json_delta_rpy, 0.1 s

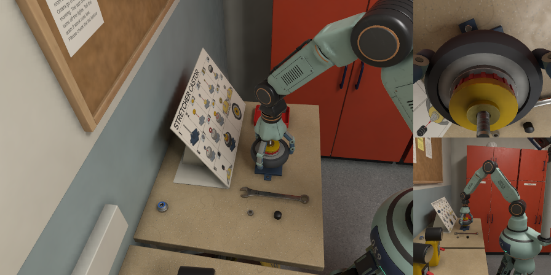R 304 -360 70, 0 0 -100, -33 95 0, 116, tips 0 -64 147, 57 34 147, -58 35 147. Base. Camera 522 332 886, -2 -70 -71, -98 14 -11

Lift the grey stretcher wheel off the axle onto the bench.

{"arm": {"position": {"x": -0.1, "y": -0.2, "z": 4.8}, "grip": 0.71}}
